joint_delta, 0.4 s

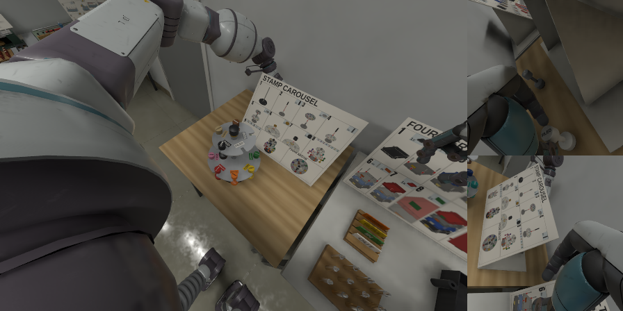R joints 89 58 -49 124 81 -75 -2, 621 -163 314, 10 -5 -99, 50 87 0, 16, tips 21 33 153, 23 83 154, 9 55 93. L joints -58 133 54 67 151 -52 -104, 829 360 75, 17 0 -98, 1 100 0, 15, tips 22 -33 153, 23 -83 155, 9 -55 93. Torso joints 438. Base. Head 44 57. Camera 186 48 619, 39 38 -84, 69 -72 0

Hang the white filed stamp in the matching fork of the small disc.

Rt500500500i500500500m500500499 L498500501500500501499485t501479495i503522494m500500496 B500500500 E500500
